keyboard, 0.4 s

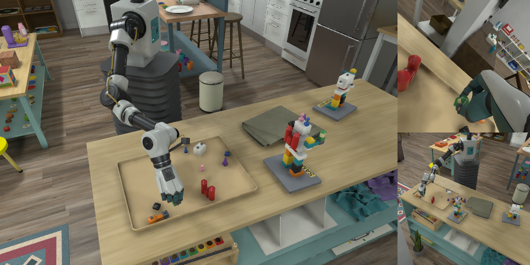R -84 772 608, 0 100 -1, 47 -1 -88, 4, tips 15 32 124, 16 58 126, 7 45 63, -10 42 57, -21 41 51. Base. Camera 833, 0 62 79, 100 1 0

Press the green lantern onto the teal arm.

> d34 r76 w14 e6 j2 x4 ring 0 2 -1
